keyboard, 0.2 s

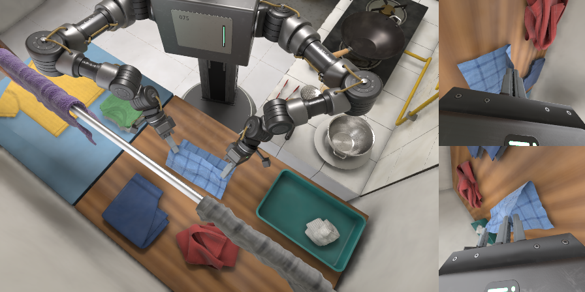R -169 881 350, 39 74 -55, -43 67 61, 8. L 11 882 254, -51 71 -49, -51 -71 -49, 2. Base. Camera 1751, -1 93 38, 100 1 0

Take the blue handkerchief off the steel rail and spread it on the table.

R> d3 f10 w8 x3 L> d5 f10 w10 q1 x2
